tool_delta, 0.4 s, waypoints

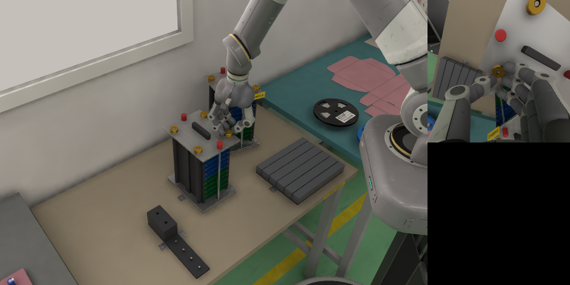R 64 801 990, -6 100 3, -90 -7 43, 7, tips 0 -16 175, 30 17 178, 0 15 177, -30 7 174. Base. Camera 1826, 1 66 75, 100 -1 0

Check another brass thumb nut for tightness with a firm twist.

R504500500500501500520t500487501i500507500m500508501r500515503 B500500500
